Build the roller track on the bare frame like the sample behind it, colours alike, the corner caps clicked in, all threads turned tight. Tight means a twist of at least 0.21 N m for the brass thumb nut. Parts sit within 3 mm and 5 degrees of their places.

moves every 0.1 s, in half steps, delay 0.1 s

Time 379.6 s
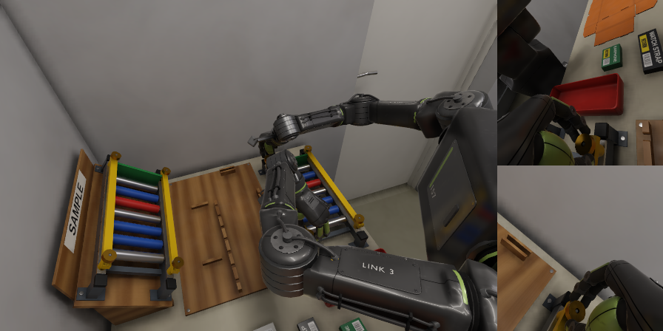C544 R509671433500600500457500590022t515528624i525565626m506565625r490543556l478542551e589631443 L533670354500600500417500556023t514472624i525434626m506435625r490457556l478458551e512606299

R503498497499402498500 L500500496500398500500
R504498498500402500500i500501500r500500503l500499503 L501498497501398497500t500502500i500499500r500501502l500501501e486500408
R503498501500404500500r500499503 L503500497502400499500t500501500i499501499r500502504l500501504
R503498501500410500500i499500500m500501500e527466517 L500500496500404500500r500501503l500501503e495486419
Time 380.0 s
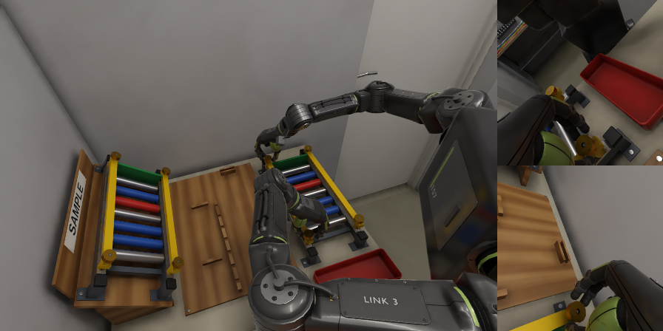C544 R509671432501600501408500539027t515525624i525568626m506567625r490543556l478541551e603625450 L533670354500600500401500485029t515474624i525430626m506432625r490457556l478459551e508607281

R502496499498416501500r500497504l500500502 L500498496502412499500r500501506l501501505
R500498500498422501500 L501498497502418499500e501468447
R500500500499434503500r500498504l501498503 L503500497500430500500l500500503e500450470
R502498499501444502500r500500502l501498503 L501498497500440500500r500500502l500500502
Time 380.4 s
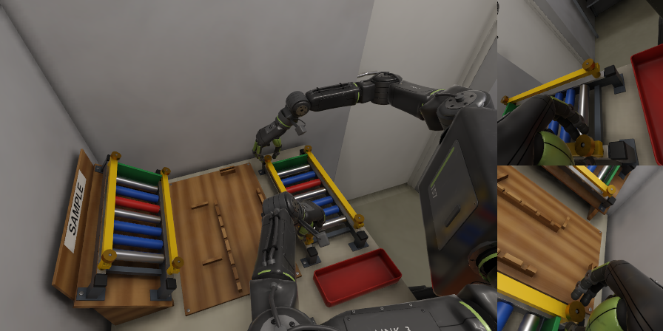C544 R509671432501600500403501476028t515525624i524568626m506568625r490540561l478541555e606619453 L533670353500600500432500426029t514475624i524432625m506432625r490459563l478460556e508602266

R504498498500448500500r500500502l501499504 L501498497500446500500r500500502
R501496497500448500500r500500502l500500502 L503498497502448499500e502470495
R501498497500446500500r500500502l500500502 L506500498502446499500l501500501e502518484
R501498497502446499500 L503500497500446500500r500501501
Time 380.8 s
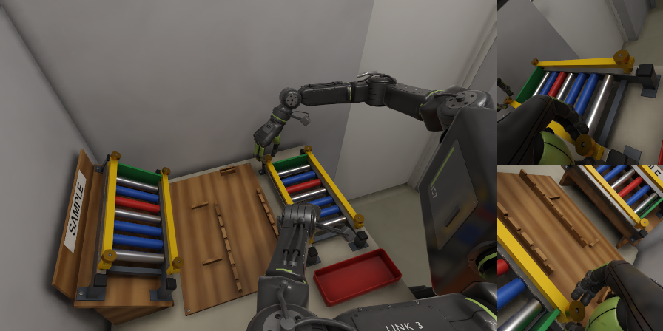C544 R509671433500600500421500439028t515525624i524568626m506568625r490539564l479539558e601621451 L533670353500600500469500405029t514475624i524431625m506432625r490459565l478460558e508592264

R500496496500462500500r500501501 L499498498500462500500l500501501
Rr500501501
Rt500500501 L500496500501496502500
L502498499
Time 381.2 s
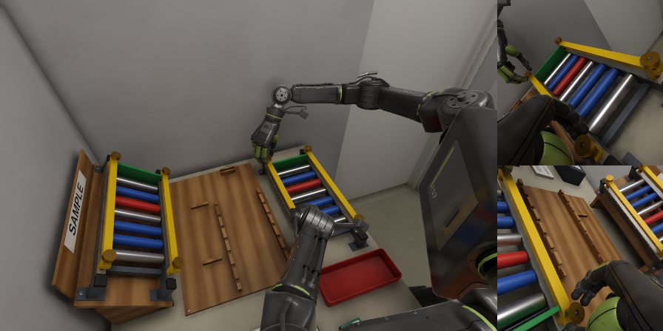C544 R509671432500600499440500420029t515525624i524568626m506568625r490540566l479539559e595622449 L533670353500600500495500400029t514475624i524431625m506432625r490460566l478461559e508598261

hold
hold
R501498497
hold
R502500499 L501500497
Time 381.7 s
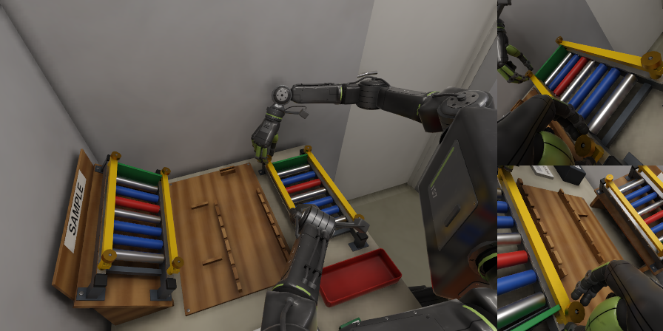C544 R509671432500600500440500420028t514525625i524568626m506568625r490540566l479539559e595622449 L533670354499600500496500400029t514475624i524431625m506432625r490460566l478461560e508598261

hold
hold
hold
R501496497502508499500t500507500i500494500m500495500 L503500497499508498500t501496500i500504500m500504500
R501496497502518499500 L503500497499518498500
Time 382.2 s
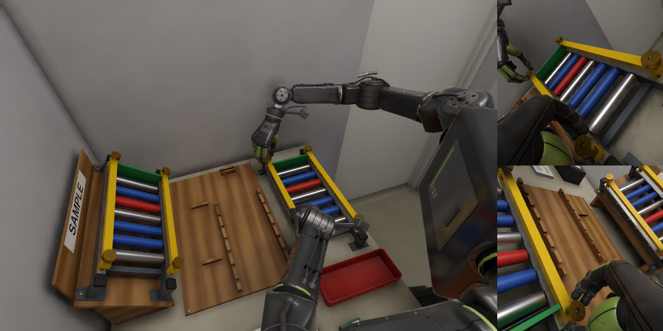C544 R509672433500600499440500420028t515525625i524568626m506568625r490540566l479539559e595622449 L533671354499600500496500400029t514475624i524431625m506432625r490460566l478461560e508599261

R503498497500530500500t500507500i500494500m500495500 L501498497500532500500t500496500i500504500m500504500e499456522
R502498495501542502500t501503499i500498499 L501498497500544500500t500501500i500499500m499500500
R503498497501548502500t503517495i499492498m500494498r500500499l500500499 L499498498500550500500t501487496i499506498m500506497r500499499l501500499e498490516
R501498497500552500500t505529489i498487495m500488494r500500497l501500497 L501496497503554501500t503473490i498513496m500513495r500500497l501500497e497546497
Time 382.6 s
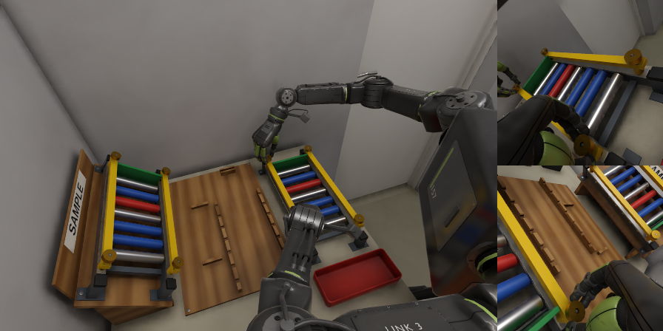C544 R509671433500600500424500435022t513528625i524564626m506565626r490540566l479539559e600621451 L533671353500600499473499404023t515472624i524434625m506435625r490460566l478461560e508591264

R500498496500562500500t506533486i497484494m499485493 L504496498502566499500t504463483i497519493m499517492e500590496
R500498496500572500500t505532487i497484494r500500497l501501497 L504496498502578499500t503468487i498516495m499515494r500500497l501500497e504600518
R502496495498578501500t506533486i497483494r500500497l501500497 L504496498502584499500t502472489i498514496m500513495r500500497l501499497
R500496496498582501500t506533486r500500497l500500498 L504496498500586500500t502469487i498516495m501514494
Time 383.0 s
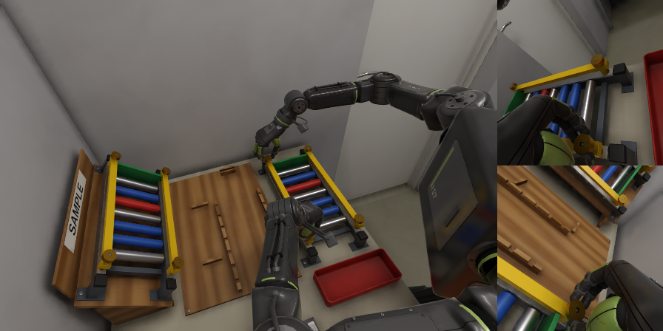C544 R509672433501600501405501469018t513530624i524563625m506563625r490540563l479539557e606619453 L533671353500600500437500422018t516469623i523436625m505437624r491460563l479461557e508606265

R500498496500584500500r500500497l500500498 L504496498500588500500t503465484i497518493m500516492r500500497l500500498
R500496496500590500500t506531487r500500497l500500498 L504496498500594500500t502468486i498516494m499515493r499500497l500500498
R500496496500598500500t506530489i497484495m501488495l500501498 L504496498501600502500t503466485i497516494m499516493l500500498e509496596
R498496496502600499500t506528489i497485495r500501498l500501498 L504496498501604502500t503465483i497517493m500516492r500499498l500499498
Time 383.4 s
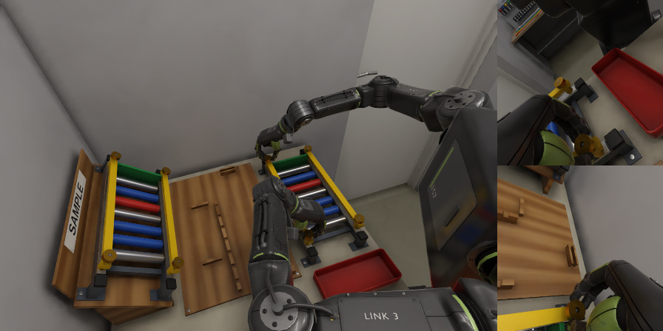C544 R509672433501600500408501539018t513530624i524563625m505563625r491540559l479539554e604623451 L533671354501600500401501486018t515470624i524436625m505437625r491460559l479461554e509611280

R498496496502596499500m500489495 L504496498501602502500r500499498e518480590
R498496496502584499500t506526490i498486495l500501499 L504496498501586502500t503465484m501515493l500499499
R498496496502566499500t506525491i498487496m500491496r499501499 L503496497499566503500e515482555
R500496496502538499500l500501499 L501496497498536501500r500498499l500499499
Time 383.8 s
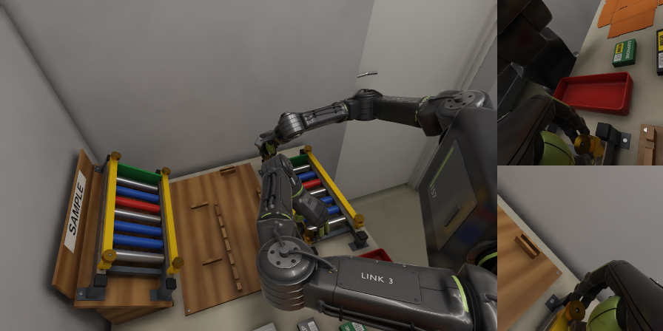C544 R509672432500600500454500589018t513530624i524563626m506563625r491541557l479540552e590630444 L533671354501600501416500555018t516470624i524436625m505438625r490459557l479459552e512609298

Rt507525491r499501499 L501496497499512503500
Lt502467485i497517494m499515493
Lt501474490i498513496m499511495r499499499
R498496496500498500500t504518494i498490497m499493497r500501500 L501496497500498500500t500484495i499508498m500507497
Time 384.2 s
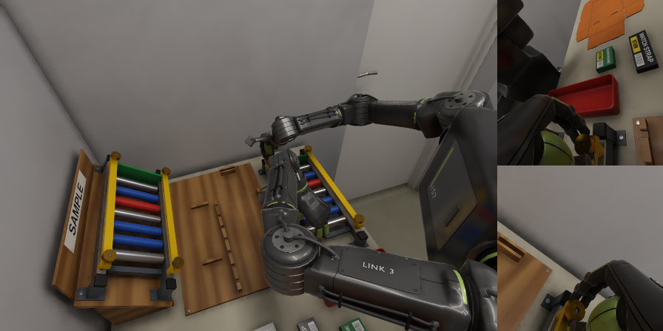C544 R509671432500600501470499595018t513530624i524564626m506563625r490542556l478541551e586631441 L533671354500600500426500568018t515470624i524436625m506437625r490458556l478459551e513607302

R498496496500492500500t501505499i500497499m500498499r500501500 L501496497500492500500t500495499i500502499m501502499r500500499
R499496498499476498500t500499500i500501500m500501500r500499500 L500498496500476500500t500501500i500499500m501499500r501501500
R499498498499444498500t500497500i500503500m501504500r500499500 L500498496500442500500t500503500i499497500m500497500
R501498497499416498500t500496500i500505500m500505500 L500498496500412500500t501503500i499496500m500497500e481506432
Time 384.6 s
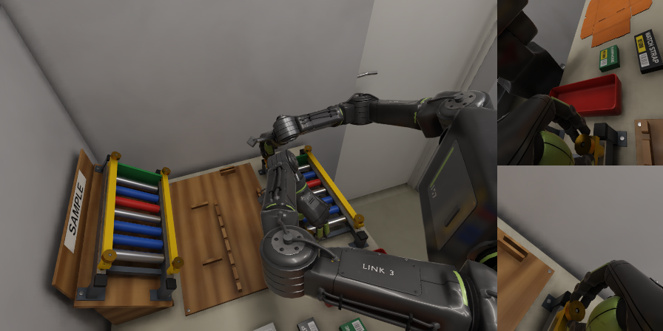C544 R509671432500600501462499592021t514528625i524564626m506564625r490542556l478541551e588631442 L533671354500600500421500561021t514471624i525435625m506436625r490458556l478458551e512608300

R503498497499404498500m500504500 L500498496500400500500
R504498498500400500500m500502500r500500501l500500501 L500498496500398500500i500501500
R504498498500400500500t501499500m500499500r500499504l501498503 L501498497500396500500t500502500m500499500r500501502l500501501e490500406
R503496501500404500500t501500500i500499500r500499503l501498505e536458522 L501498497500398500500t500501500i500501500r499501506l500501503
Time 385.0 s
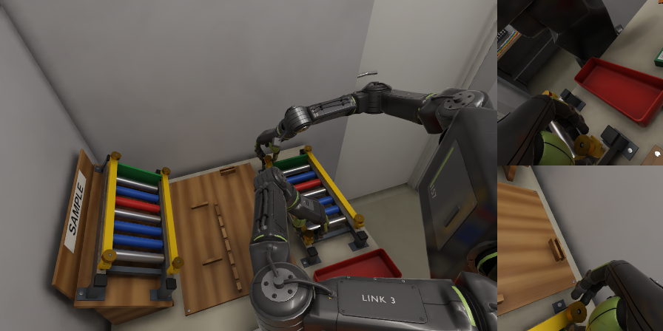C544 R509672432501600501412500548029t513524625i524569626m506569625r490541557l478541551e602625450 L533671353500600500400500494027t515474624i524432625m506433625r491458556l478458551e509610283

R501494502498410501500t501501500m500500501r500499506l500499503 L500498496501408502500m500499500l500501503
R501496502498418501500l500500502 L500498496503414501500i500499500r500501503l501501506
R500496500498426501500r500500504l500500502 L501498497502422499500r500500502e500458454
R501496497500436500500r500500502 L501500497500432500500r500500502l500500503
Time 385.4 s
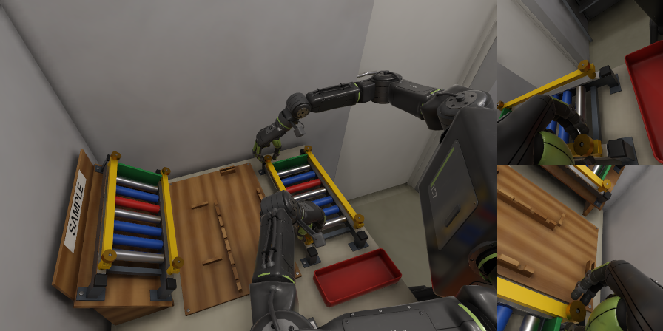C544 R509672432501600501401501489029t514525625i524568626m506568625r490540562l478540555e606619453 L533671353499600500423499436028t515475624i524433625m506432625r490459561l478460554e508606266

R501496497501440502500r500500502l500500502 L501498497500438500500r500500502l500500502
R502496499500440500500r500500502 L504498498500440500500r500500502
R501498497500438500500l500500502 L506498498500438500500r500500502
R501498497500444500500 L502498499502444499500r500500502l500501501e507558475
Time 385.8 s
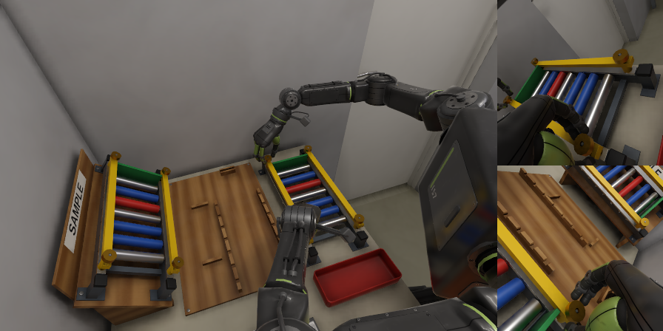C544 R509672433501600500421501439028t514525625i524568626m506569626r490540565l478540558e601620452 L533671353500600500470499405029t515475624i524432625m506432625r490460564l479460558e508597262

R501498497500468500500l501500501 L499498498502466499500
Rl501500501 L498498496
hold
hold
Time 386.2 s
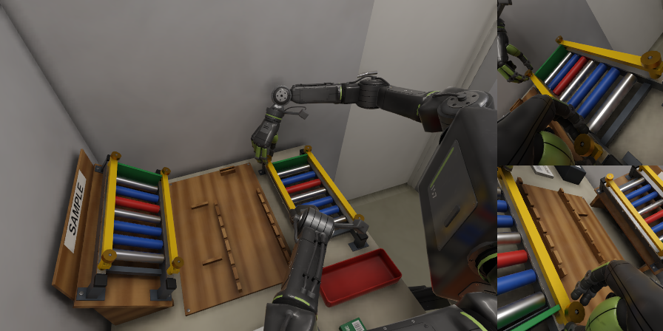C544 R509672432500600500440500420028t515525625i524568626m506569626r490540566l479539559e595621449 L533671353500600500496500400029t515475624i524432625m506432625r490460566l478461559e509604258

hold
R501498497502508499500t500504500i500496500m500496500 L501498497500508500500t500498500i500501500m500502500
R503498497502518499500t500506500i500493500m500494500 L501498497500518500500t500496500i500504500m500505500
R503498497500536500500t500506500m500494500 L501498497500536500500t500496500e495462519
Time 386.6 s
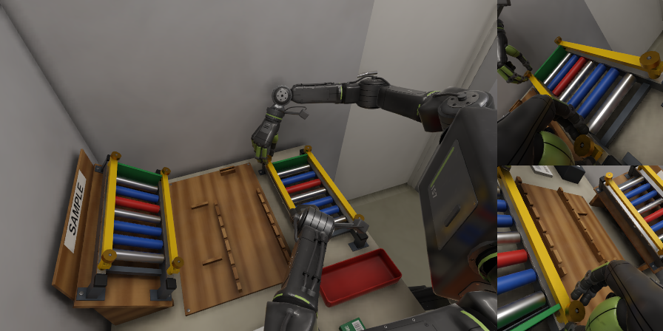C544 R509672433500600500439500421028t515525625i524568626m506569626r490540566l479539560e596621450 L533671353500600500495500400028t515475624i524432625m506432625r490460566l478461559e509604259

R503496497501550502500t501507498i499496498m500496498 L501498497500552500500t500496500i500504500m500505500
R504498498501556502500t504522492i498490496m499490495r500500498l500500498 L500498500500558500500t499500500i499500500m500501500e496494517
R502498499500564500500t505533486i497484494m499484492r500500497 L502498499500566500500t501485496i499508498m500507497r500500499l501499499e499540513
R501496497500572500500t505534485i497482494m499483492l501500497 L503498497502576499500t503471489i498515495m499513494r500500497l501499497
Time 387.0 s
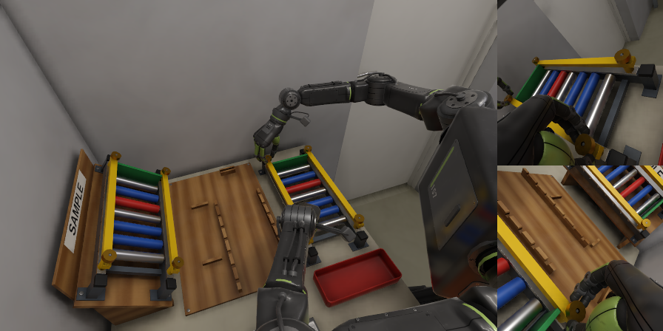C544 R509672432500600501415501447020t514530624i524564625m506565626r490540566l479539559e603619452 L532671354500600499460499408022t515472624i524434626m506437626r490460566l478461559e508598262

R500496496500578500500t505535484i497481493m500482492r500500497 L503498497502584499500t503469487i498517494m499514493
R500496496500580500500i497480492r500500497l501501498 L504496498502586499500t503476491i498514495m500511495r500500497l501500497
R501496497501582502500t506534484i496482493r500500497l500500498 L504496498500586500500t503474491i498516495m500512495r500500497l500500498
R500496496501588502500t507532486i496484494m498484493r500500497l500500498 L503496497501592502500t504470488i498518494m500514494l500500498e503506582
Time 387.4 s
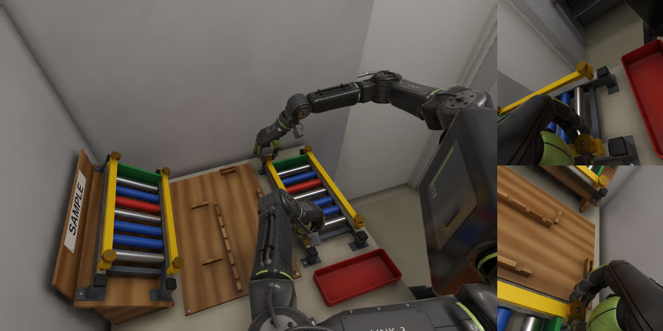C544 R509672432501600501400501501017t513531624i525562625m507564625r490540562l479540556e607619453 L533671354500600500415500447018t515469624i523435625m506438625r490460562l479460556e508608270

R500496496500594500500t507529488i496485495m498485493r500500497l500500498 L503496497501600502500t504474490i498516495m499512495r500500497l500500498
R499496498500598500500t507527489i497486495m499486494l500501498 L503498497500602500500t504476491i498515495m499511495l500499498e514498597
R499496498500600500500t506526490m500487494r500501498l500501498 L502496495500602500500r500499497l500499498
R499496498500590500500t505525490i497487495r500501498l500501498 L502496495501592502500t504473490i497516495m500511495l500499498e518488577
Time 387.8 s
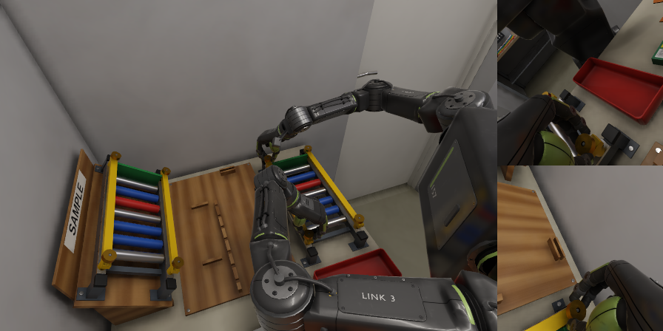C544 R509672432500600500423500564018t514531624i525563625m506564625r490540559l479540553e598625449 L533671354500600501401500517018t515469624i524436625m506439625r490460559l479460554e510609289

R501496497502574499500m500488495 L500496496499576503500t503478492i497513495m500509496l500499498
R501494497502550499500r500501499l500501499 L500496496498548501500t503479493i498513496m500508497r499499499
Rt506528489i497486495m500487494 Ll500499499
Rt506529488i497485494r499501499 Lt503475491i498516495m500510496r499499499
